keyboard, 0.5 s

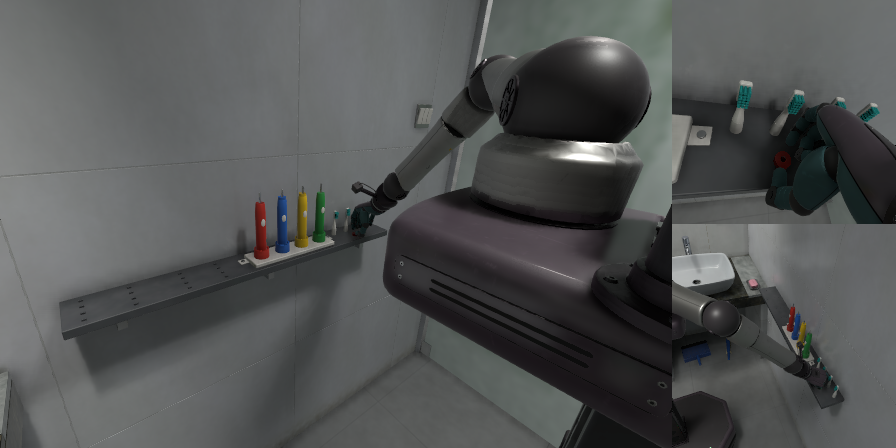R 86 409 966, -26 97 -4, -26 -3 97, 17, tips 17 25 107, 17 70 107, 6 44 74, -10 40 66, -22 39 59. Base. Camera 415, 2 37 93, 100 -6 0

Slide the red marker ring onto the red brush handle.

> f6 s1 x5 thumb 0 5 0 index 0 -5 0
